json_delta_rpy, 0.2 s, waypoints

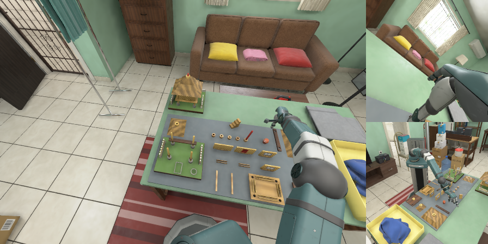R 658 560 116, 26 17 -95, 67 68 30, 70, tips 15 -12 123, 16 102 125, 6 44 74. Base. Head 72 54. Camera -37 242 803, 18 55 -81, 95 -32 0

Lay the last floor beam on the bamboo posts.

{"arm": {"position": {"x": 44.2, "y": -8.1, "z": -14.6}, "rotation": {"roll": 5.0, "pitch": -2.5, "yaw": -4.1}, "grip": 0.72, "thumb": {"thumb_x": 0.3, "thumb_y": -0.3, "thumb_z": -0.3}, "index": {"index_x": 0.1, "index_y": 4.2, "index_z": -2.0}, "middle": {"middle_x": 0.0, "middle_y": -0.6, "middle_z": -0.6}}}
